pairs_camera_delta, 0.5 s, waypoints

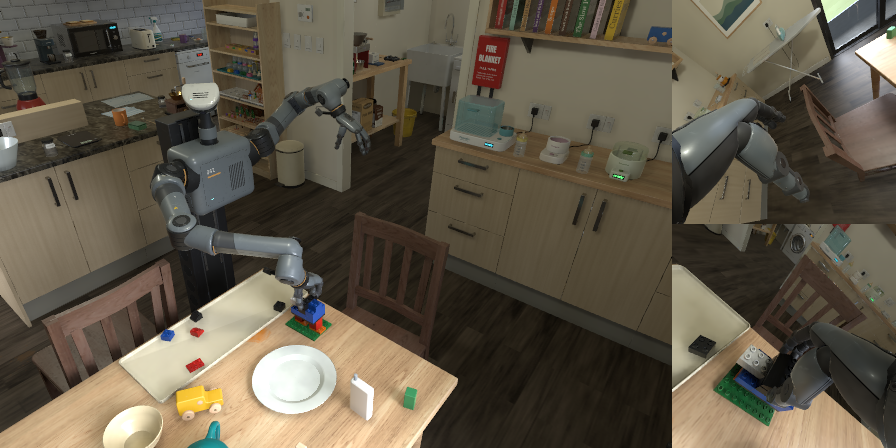R -94 248 1493, 0 85 53, 54 -44 71, 57, tips 17 11 124, 27 86 125, 6 84 125, -14 43 56. L 58 -295 1774, 1 86 52, -91 -21 36, 96, tips 17 13 122, 29 -106 123, 6 -107 125, -18 -107 121. Base. Camera 1106, 0 -85 -52

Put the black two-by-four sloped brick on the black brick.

R: position x=+1 y=+8 z=+5 grip=-15 thumb thumb_x=+4 thumb_y=+40 thumb_z=-11 index index_x=-2 index_y=-23 index_z=-3 middle middle_x=+0 middle_y=-20 middle_z=-5 ring ring_x=+0 ring_y=+0 ring_z=+0 | L: position x=+0 y=+0 z=+0 | base forward=+0 left=+0 turn_left=+0.0
